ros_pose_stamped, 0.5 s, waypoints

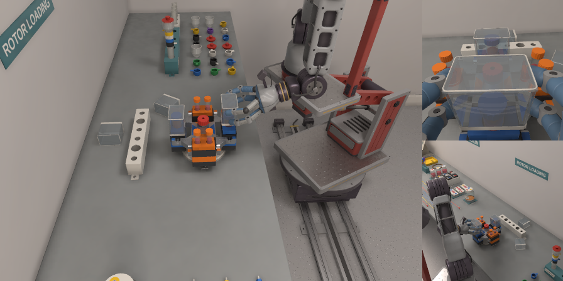R 729 164 170, 85 -40 -34, -43 -90 -1, 67, tips 18 -43 146, 18 40 146, -18 40 146, -18 -42 146. Base. Camera 1157 858 785, -34 -65 -68, -89 46 0
pose: {position: {x: 0.7287, y: 0.1641, z: 0.1696}, orientation: {x: 0.798, y: -0.184, z: 0.561, w: 0.120}}
gripper: {position: 0.0667}
thumb: {thumb_x: 0.0181, thumb_y: -0.0428, thumb_z: 0.1460}
index: {index_x: 0.0184, index_y: 0.0399, index_z: 0.1463}
middle: {middle_x: -0.0184, middle_y: 0.0402, middle_z: 0.1460}
ring: {ring_x: -0.0184, ring_y: -0.0425, ring_z: 0.1464}
base: {forward: 0.0000, left: 0.0000, turn_left: 0.000}

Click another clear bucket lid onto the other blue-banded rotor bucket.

pose: {position: {x: 0.7289, y: 0.1641, z: 0.1286}, orientation: {x: 0.798, y: -0.184, z: 0.561, w: 0.120}}
gripper: {position: 0.0517}
thumb: {thumb_x: 0.0182, thumb_y: -0.0021, thumb_z: 0.1333}
index: {index_x: 0.0184, index_y: -0.0155, index_z: 0.1215}
middle: {middle_x: -0.0184, middle_y: -0.0152, middle_z: 0.1213}
ring: {ring_x: -0.0184, ring_y: 0.0153, ring_z: 0.1215}
base: {forward: 0.0000, left: -0.0001, turn_left: 0.000}
